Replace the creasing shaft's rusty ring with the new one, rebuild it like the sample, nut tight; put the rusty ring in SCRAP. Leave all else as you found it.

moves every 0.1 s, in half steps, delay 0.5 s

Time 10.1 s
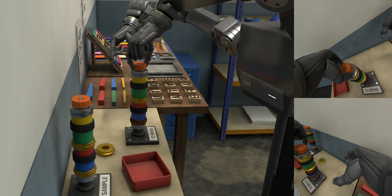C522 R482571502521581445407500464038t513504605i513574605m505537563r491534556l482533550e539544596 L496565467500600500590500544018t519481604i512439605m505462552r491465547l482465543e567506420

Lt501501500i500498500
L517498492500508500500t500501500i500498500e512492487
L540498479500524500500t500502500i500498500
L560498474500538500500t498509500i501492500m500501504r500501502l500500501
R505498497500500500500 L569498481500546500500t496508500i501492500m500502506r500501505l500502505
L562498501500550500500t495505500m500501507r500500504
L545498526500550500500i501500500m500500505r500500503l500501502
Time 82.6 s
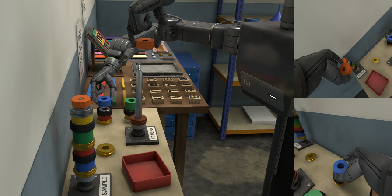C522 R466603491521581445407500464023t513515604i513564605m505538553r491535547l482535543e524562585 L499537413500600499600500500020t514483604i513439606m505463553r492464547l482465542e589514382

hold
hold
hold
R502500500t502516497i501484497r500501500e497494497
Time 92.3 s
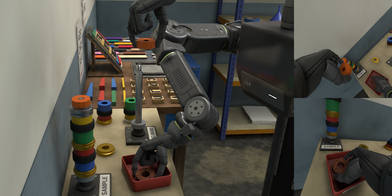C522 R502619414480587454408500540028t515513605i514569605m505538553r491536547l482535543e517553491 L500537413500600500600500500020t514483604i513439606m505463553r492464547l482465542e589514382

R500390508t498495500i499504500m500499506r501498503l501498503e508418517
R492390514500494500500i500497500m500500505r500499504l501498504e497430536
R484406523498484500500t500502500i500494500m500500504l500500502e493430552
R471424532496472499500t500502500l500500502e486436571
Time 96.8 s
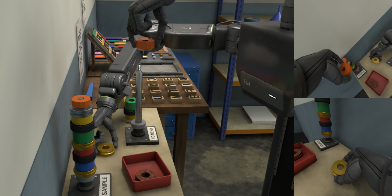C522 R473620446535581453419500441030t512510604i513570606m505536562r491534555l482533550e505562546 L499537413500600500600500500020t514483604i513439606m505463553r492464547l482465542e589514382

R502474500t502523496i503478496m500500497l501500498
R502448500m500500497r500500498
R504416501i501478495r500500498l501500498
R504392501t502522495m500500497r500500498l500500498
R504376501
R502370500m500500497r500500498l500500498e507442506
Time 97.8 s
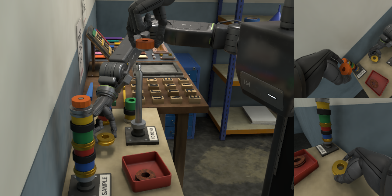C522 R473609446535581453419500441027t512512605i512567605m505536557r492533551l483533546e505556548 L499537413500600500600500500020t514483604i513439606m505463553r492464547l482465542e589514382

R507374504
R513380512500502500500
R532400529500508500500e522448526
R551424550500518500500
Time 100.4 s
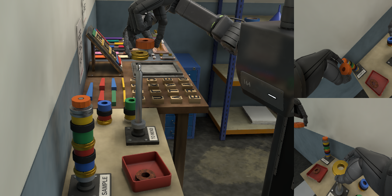C522 R495557468521581445407500464027t511512604i512567605m505537553r492535547l482535543e522531575 L499537413500600500600500500020t514483604i513439606m505463553r492464547l482465542e588514382

R503616503e482544497
R503628503e479552495
R503632503e477558492
R503628503e478558490
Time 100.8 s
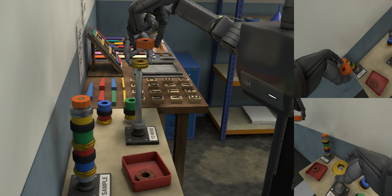C522 R495565468521581445407500464027t511512604i512567605m505537553r492535547l482535543e522533575 L499537413500600500600500500020t514483604i513439606m505463553r492464547l482465542e588514382

R505616503
R504590501
R503564503
R503534503
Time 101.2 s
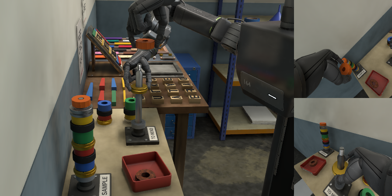C522 R495585468521581445407500464027t512513604i512568605m505537553r492535547l482535543e520539575 L499537413500600500600500500020t514483604i513439606m505463553r492464547l482465542e588514382

hold
hold
hold
hold
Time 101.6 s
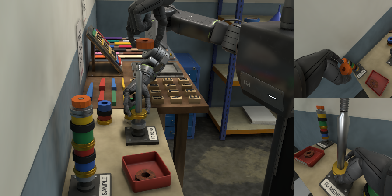C522 R495603468521581445407500464027t512513604i512568605m505537553r492535547l482535543e516549574 L499537413500600500600500500020t514483604i513439606m505463553r492464547l482465542e588514382

R503500503t500511499i502488499r500501500
R501498502t500499500i500499500r500500499
R499482510i500501500r500499500
R493462521t500498500i499501500r500499500
R481442543t500498500i500501500
R465434563t500497500i500502500
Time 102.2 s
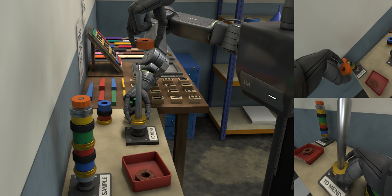C522 R495607468521581445407500464027t512513604i512568605m505537553r492535547l482535543e515552573 L499537413500600500600500500020t514483604i513439606m505463553r492464547l482465542e589514382

R438454573t500493500i500504500m500499504r500500502l500499501
R415480573i500502500m500500505r500499505l500498505e530488535
R395506570t501496500m500500505l500499503e514506518
R390518565i501500500m500500505r499501505l501498503e504518509
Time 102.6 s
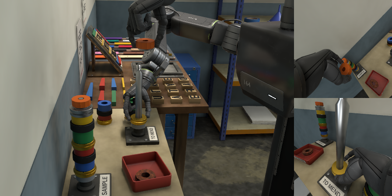C522 R495605469521581445407500464030t512512604i512571605m505537553r492534547l482535543e516551575 L499537413500600500600500500020t514483604i513439606m505463553r492464547l482465542e588514382

R403520556500500502500m500500504r499501503l501499503e496524501
R427518543m500500503r500501503l501499503e491518494
R458510526m500500502
Rr500500501
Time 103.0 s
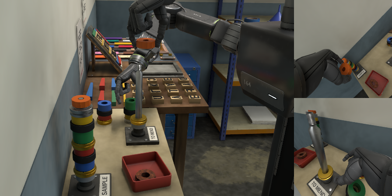C522 R486597480521581445407500464036t512506604i512574605m505537556r492534549l482534544e523548583 L499537413500600500600500500020t514483604i513439606m505463553r492464547l482465542e588514382

Rr500499501l500500501
hold
hold
R502518499t500505500i500495500
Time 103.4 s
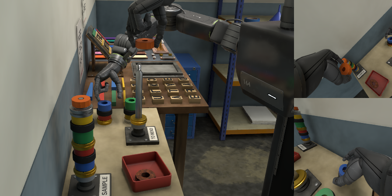C522 R469600490522581445407500464038t513505604i513574605m505537561r491534554l482532548e524550584 L499537413500600499600500500020t514483604i513439606m505463553r492464547l482465542e588514382

R504534499
R504540499t500505500i500495500
R504530499t500504500i500495500
R504518499t500504500i500495500
R502506499t500504500i500495500
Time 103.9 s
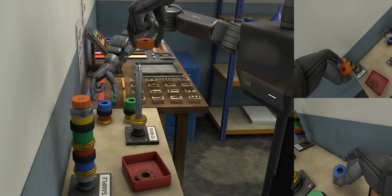C522 R467601492521581445407500464038t513505604i513574605m505537562r492534555l482532550e523551584 L499537413500600499600500500020t514483604i513439606m505463553r492464547l482465542e588514382

Rt500504500i500495500
Rt500499500i500499500
Rt500508499i500492499m500500499r500500499
Rt501516498i502485497m500500497r500500497l500500498
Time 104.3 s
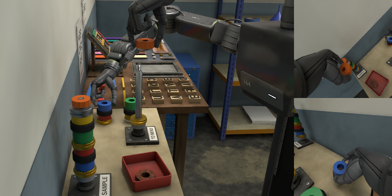C522 R467606492521581445407500464030t513510604i513568605m505537562r492534555l482532550e523553583 L499537413500600499600500500020t514483604i513439606m505463553r492464547l482465542e588514382

Rt501522496i502479495l501500498
R504494499m500500497
R507472498t501522495i502478494m500500497r500500498l501501498
R512444495r500500498
R526412488m500500497r500500498l500500498
R543392478r500500498l500500498e513466507
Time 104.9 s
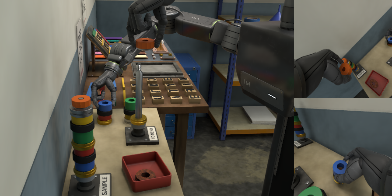C522 R467607491521581445407500464024t513513604i513563605m505537561r492534554l482532549e522553583 L499537413500600499600500500020t514483604i513439606m505463553r492464547l482465542e588514382

R555380471e513460505
R562378468m500500498r500500498l500500498e512456501
R564380467
R564380467
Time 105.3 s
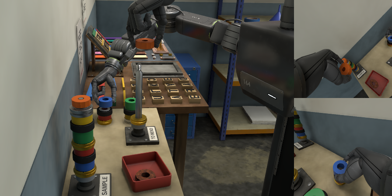C522 R468602491521581445407500464023t512514604i512563605m505537557r492534551l483533547e523552584 L499537413500600499600500500020t514483604i513439606m505463553r492464547l482465542e588514382

R564380467m500501498r500501499l500501499
R565382463
R565400449e496440468
R562424435
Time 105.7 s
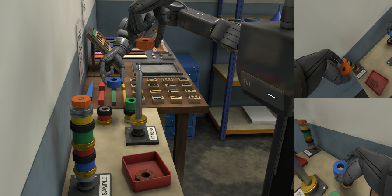C522 R476583486521581445407500464023t512514604i512563605m505537555r492534549l482533545e526546585 L499537413500600500600500500020t514483604i513439606m505463553r492464547l482465542e588514382

R553458429r499501499l500501499
R539484436
R524498457
R512502478500500500500
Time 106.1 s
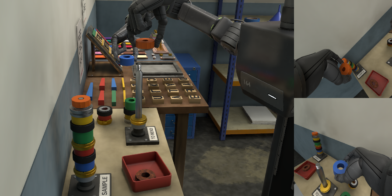C522 R486563481521581445406500465023t512514604i512563605m505538553r492534548l482534543e527539584 L499537413500600499600500500020t514483604i513439606m505463553r492464547l482465542e588514382

hold
hold
hold
hold
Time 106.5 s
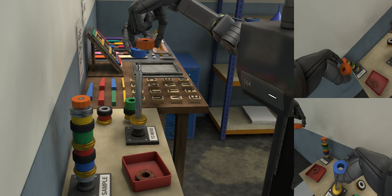C522 R495556469521581445407500464024t512514604i512563605m505538553r491535547l482535543e525530577 L499537413500600500600500500020t514483604i513439606m505463553r492464547l482465542e588514382

R502520500
R500542500
R500564500
R500576500e490522499
R502592500e486528497
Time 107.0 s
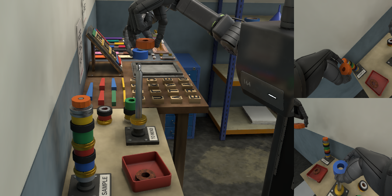C522 R495556468521581445407500464024t512514604i512563605m505538553r491535547l482535543e524529574 L499537413500600499600500500020t514483604i513439606m505463553r492464547l482465542e588514382

R504608501e483534496
R504620501t500522495r500501499
R503624503
R504618501
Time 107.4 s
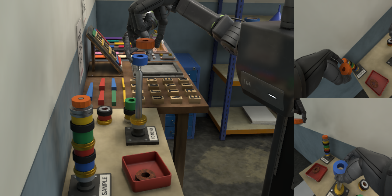C522 R495562468521581445407500464024t512514604i512563605m505538553r491535547l482535543e523531575 L499537413500600500600500500020t514483604i513439606m505463553r492464547l482465542e588514382

R504606501
R504582501
R503558503
R501530502 Lt502479495i502522493
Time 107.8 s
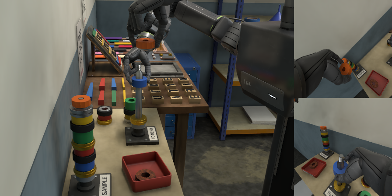C522 R495579468521581445407500464024t512514604i512563605m505538553r491535547l482535543e520536574 L499537413500600500600500500020t514483604i513439606m505463553r492464547l482465542e588514382

R501512502
hold
hold
hold
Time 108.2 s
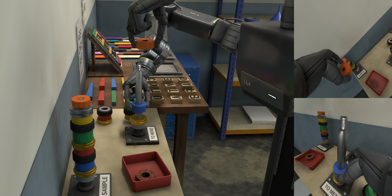C522 R495598467521581445407500464023t511514604i512563605m505538553r491536547l482535542e517546573 L499537413500600500600500500020t514483604i513439606m505463553r492464547l482465542e588514382

R502500500t501517497i503483497
R502496500t500506499i501494499 Lt500478494
R501476502t500499500i500501500e504480499
R497454505i499501500
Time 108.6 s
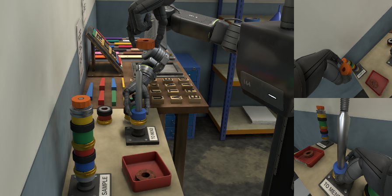C522 R495602468521581445407500464023t511514604i512563605m505538553r491536547l482535542e516548573 L499537413500600500600500500020t515484604i512440605m505463553r492464547l482465542e589514382

R483444516t500498500i500501500
R467452531t500498500i500502500
R444478550t500495500i500505500m500500501r500499501l500500501
R426504563t501490500i500510500m500499505l501498502
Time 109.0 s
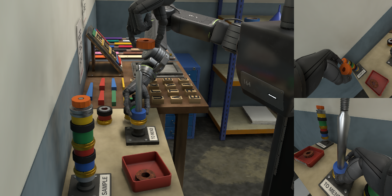C522 R495602468521581445407500464024t511514604i512564605m505538553r491536547l482535542e516548573 L499537413500600500600500500020t515484604i512440605m505463553r492464547l482465542e588514382

R413524573t501492500i501509500m500498506r500500504l500499504e518526534
R410532576m500499506r500499503l501498504 Lt499478494
R413536575m500500505r500499506l500499505
R420536570
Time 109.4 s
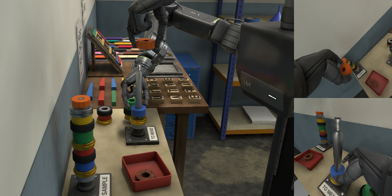C522 R492595470521581445407500464028t511511604i512566605m505538553r491536547l482535542e518544575 L499537413500600500600500500020t515484604i512440605m505463553r492464547l482465542e588514382

R441538553m500500503r500499504l500500502
R462538534r500500502l501500501
R483528516l501500501
R494516507r500500501
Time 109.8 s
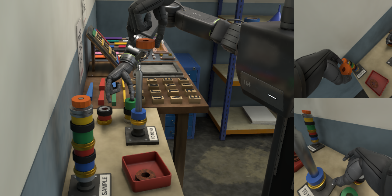C522 R479597481521581445407500464040t512503605i512575605m505536558r491535550l482533546e522546581 L499537413500600500600500500020t514484604i512440605m505463553r492464547l482465542e588514382

hold
hold
hold
R504516499t500502500i500497500
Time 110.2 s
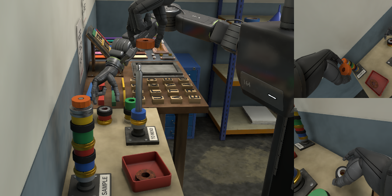C522 R468604491521581445407500464041t512502604i513576605m505536562r492534555l482532549e523551583 L499537413500600499600500500020t513484604i512439605m505463553r492464547l482465542e588514382

R506532500t500504500i500495500
R506538500t500504500
R506528500t500504500i500495500
R504516501t500504500i500495500
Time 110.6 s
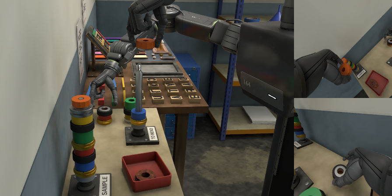C522 R467606492521581445407500464041t512502604i513576605m505536562r492534556l482532550e522552583 L499537413500600499600500500020t513484604i512439605m505463553r492464547l482465542e588514382

Ri500495500e498512500
Rt500504500i500495500
R502498499t500499500i500499500
Rt501507499i501492499m500500499r500500499
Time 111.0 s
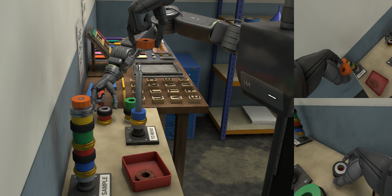C522 R467611492521581445407500464035t512506604i513571605m505536562r492534556l482532550e522553582 L499537413500600499600500500020t513484604i512439605m505463553r492464547l482465542e588514382

Rt501516498i501485497m500500497r500500497l500500498
Rt502523497i502479496
R504494501m500500497l501500498
R504474501t501523496i502478495m500500497r500500498l501501498
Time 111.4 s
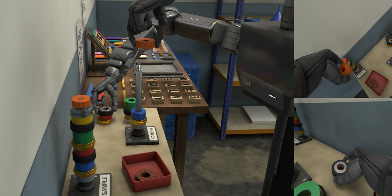C522 R467612492521581445407500464031t512508605i513567605m505536562r492534556l482532550e522554582 L499537413500600499600500500020t513484604i512439605m505463553r492464547l482465542e588514382

R506448500r500500498
R512416493i503478495m500500497r500500498l500500498
R522394487
R536386480m500500497r500500498l500500498
R548384475
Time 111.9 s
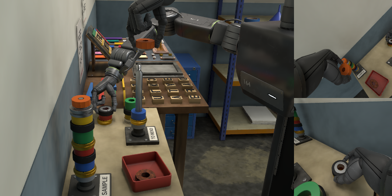C522 R467612492521581445407500464028t513510604i512566605m505536559r492534553l482532548e522554582 L499537413500600499600500500020t513484604i512439605m505463553r492464547l482465542e588514382

R555388471e510458501
R560388468500498500500t502522496m500501498r500501498l500501499
R560390466
R562390466
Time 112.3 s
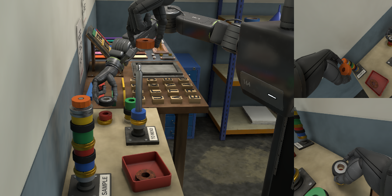C522 R468601491521581445407500464028t512510604i513566605m506536556r492534551l482533546e524552584 L499537413500600499600500500020t513484604i512439605m505463553r492464547l482465542e588514382

R560392466
R561396462
R561414450t503522496r500501499l500501499
R558438436e487444455
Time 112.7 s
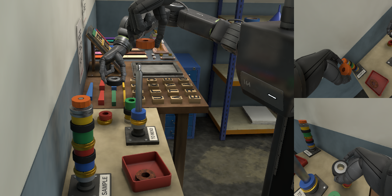C522 R476582487521581445407500464028t512510604i513566605m506537554r492534549l482533544e526546585 L499537413500600499600500500020t513484604i512439605m505463553r492464547l482465542e588514382

R549468432
R536490439
R521500460
R511502480
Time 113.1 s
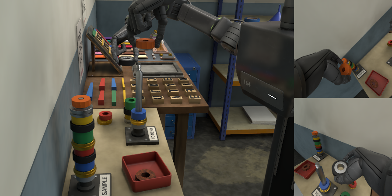C522 R486564481521581445407500464028t512510604i513566605m506537553r492534548l482534544e526539583 L499537413500600499600500500020t513484604i512439605m505463553r492464547l482465542e588514382

hold
hold
hold
hold
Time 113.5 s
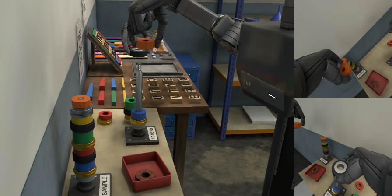C522 R494556470521581446407500464028t513510604i513566605m506537553r492535547l482535543e524531576 L499537413500600500600500500020t513484604i512439605m505463553r492464547l482465542e588514382

R500518502
R498538501
R500558502
R501568502
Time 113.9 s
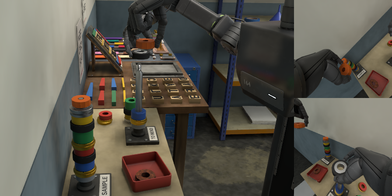C522 R495557468521581445407500464028t513510604i513566605m506537553r492535547l482535543e523530574 L499537413500600499600500500020t513484604i512439605m505463553r492464547l482465542e588514382

R501582502e489526501
R502594500e486532498
R504608501e483536494
R504612501
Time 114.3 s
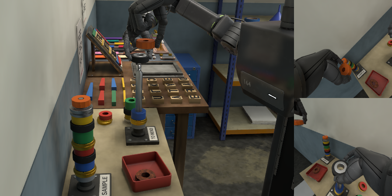C522 R495561468521581445407500464028t513510604i513566605m506537553r492535547l482535543e523531575 L499537413500600500600500500020t513484604i512439605m505463553r492464547l482465542e588514382

R503606503
R503592503
R503568503
R504548501
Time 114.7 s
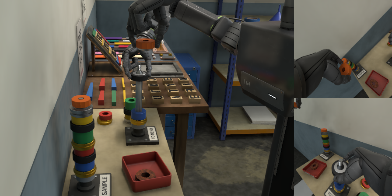C522 R495575468521581445407500464028t513510605i513566605m506537553r492535547l482535543e521535575 L499537413500600500600500500020t513484604i512439605m505463553r492464547l482465542e588514382

R504526501
hold
hold
Lt502478495
